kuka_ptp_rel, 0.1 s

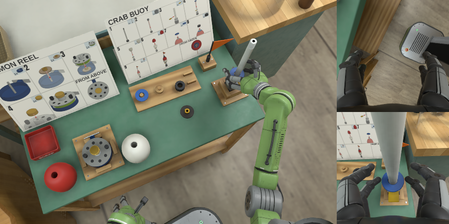R joints 40 -14 58 69 53 -78 78, 595 -470 172, 83 -7 -56, -9 -100 0, 79, tips 18 -48 147, 18 47 147, -18 37 147, -18 -38 147. L joints -15 -44 52 109 128 144 162, 325 110 56, 8 -11 -99, -92 -38 -4, 126, tips 18 74 147, 18 -74 147, -18 -74 147, -18 74 147. Torso joints 693. Camera 281 -1 1157, 28 -16 -95, -48 -87 0

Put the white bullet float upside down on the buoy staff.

R: GRIP(107.2)
R: SET_thumb({thumb_x 0.0, thumb_y -5.2, thumb_z 0.0})
R: SET_index({index_x 0.0, index_y 6.2, index_z 0.1})
R: SET_middle({middle_x 0.0, middle_y 5.4, middle_z 0.2})
R: SET_ring({ring_x 0.0, ring_y -5.4, ring_z 0.2})
